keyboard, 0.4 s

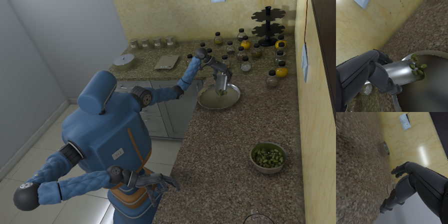R -219 889 586, 40 81 -42, 89 -24 39, 96, tips 17 -10 123, 29 104 124, 6 104 125, -13 40 66. L 140 925 1386, 6 99 12, -94 1 33, 59, tips 17 -6 124, 27 -83 125, 6 -78 124, -14 -43 56. Camera 1900, -15 62 77, 97 23 0

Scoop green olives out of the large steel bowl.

L> a22 s12 i14 e2 l7 x15
